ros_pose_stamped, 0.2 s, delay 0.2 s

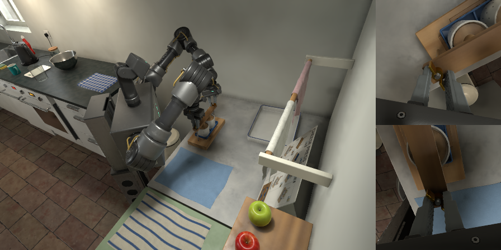R 319 80 166, -1 1 -100, 76 -65 -1, 16. L 451 252 166, 1 -1 -100, -99 -14 -1, 21. Base. Camera 282 -887 1026, -1 75 -66, 98 -12 -14
right_pose: {position: {x: 0.3191, y: 0.0803, z: 0.1658}, orientation: {x: -0.909, y: -0.418, z: 0.002, w: 0.004}}
right_gripper: {position: 0.0158}
left_pose: {position: {x: 0.4514, y: 0.2520, z: 0.1660}, orientation: {x: -0.754, y: 0.657, z: -0.005, w: 0.000}}
left_gripper: {position: 0.0206}
base: {forward: 0.0000, left: 0.0000, turn_left: 0.000}

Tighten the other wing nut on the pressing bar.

right_pose: {position: {x: 0.3236, y: 0.0777, z: 0.1655}, orientation: {x: -0.912, y: -0.411, z: 0.001, w: -0.001}}
right_gripper: {position: 0.0257}
left_pose: {position: {x: 0.4492, y: 0.2530, z: 0.1658}, orientation: {x: -0.745, y: 0.667, z: -0.001, w: 0.002}}
left_gripper: {position: 0.0196}
